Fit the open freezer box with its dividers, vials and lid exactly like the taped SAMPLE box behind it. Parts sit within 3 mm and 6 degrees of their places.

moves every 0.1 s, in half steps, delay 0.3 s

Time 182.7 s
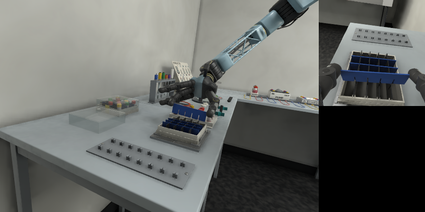C514 R532535402458546422410492544120t500433680i530626656m500576679r470627655e643425473

R500508500
R499512501
R499512501
R500512500
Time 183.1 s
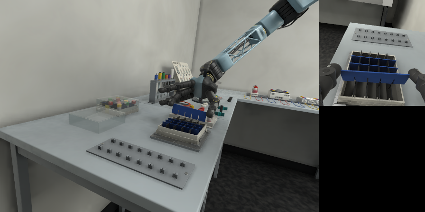C514 R532535402458546422410492544120t500433680i530626656m500576679r470627655e643425473

R500512500
R499512499
R499510499
R501510499
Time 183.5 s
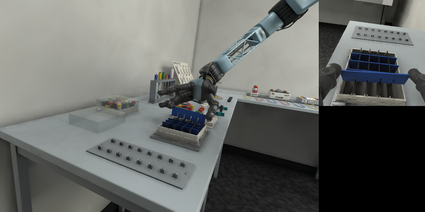C514 R531538402458546422410492544120t500433680i530626656m500576679r470627655e643427473

R503508500499500499500
R500510503496500496500
R497510503495500491500
R496510501495500491500
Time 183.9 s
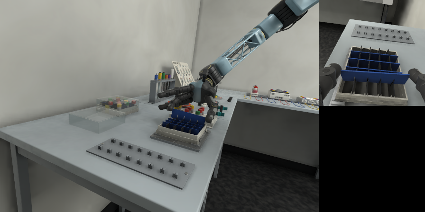C514 R531540402458546422410492544120t500433680i530626656m500576679r470627655e642429473

R496508501498500494500
R499510501
R500510500
R500512500
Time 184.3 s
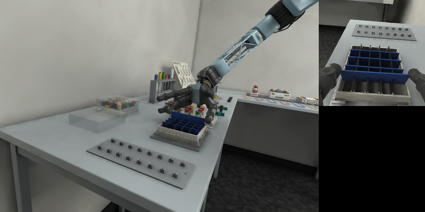C514 R531542403460545420410499544120t500433680i530626656m500576679r470627655e639430473

R499512499
R499512499
R500510500
hold
